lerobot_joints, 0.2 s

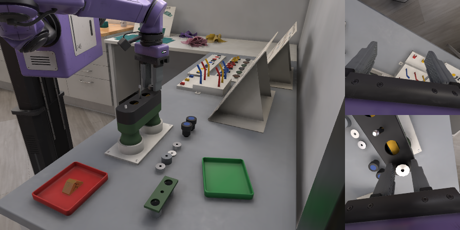R joints 129 57 57 123 -43 -96 32, 418 -209 1008, 0 0 -100, -83 56 0, 34. L joints 142 40 68 123 100 99 -138, 345 98 1114, 0 0 -100, 0 100 0, 94. Torso joints 748. Base. Camera 546 -909 1269, -8 89 -46, 99 10 2
{"right_j1.pos": 129.2, "right_j2.pos": 57.0, "right_j3.pos": 57.0, "right_j4.pos": 122.6, "right_j5.pos": -42.7, "right_j6.pos": -96.5, "right_j7.pos": 31.6, "right_grip.pos": 36, "left_j1.pos": 142.4, "left_j2.pos": 40.0, "left_j3.pos": 68.3, "left_j4.pos": 123.5, "left_j5.pos": 99.9, "left_j6.pos": 99.3, "left_j7.pos": -137.6, "left_grip.pos": 100, "t1.pos": 747.6, "forward.pos": 0.0, "left.pos": 0.0, "turn_left.pos": 0.0}

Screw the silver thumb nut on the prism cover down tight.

{"right_j1.pos": 122.9, "right_j2.pos": 58.8, "right_j3.pos": 63.8, "right_j4.pos": 122.5, "right_j5.pos": -43.5, "right_j6.pos": -100.8, "right_j7.pos": -4.5, "right_grip.pos": 36, "left_j1.pos": 142.3, "left_j2.pos": 40.0, "left_j3.pos": 68.2, "left_j4.pos": 123.5, "left_j5.pos": 99.9, "left_j6.pos": 99.3, "left_j7.pos": -137.5, "left_grip.pos": 100, "t1.pos": 748.1, "forward.pos": 0.0, "left.pos": 0.1, "turn_left.pos": 0.0}
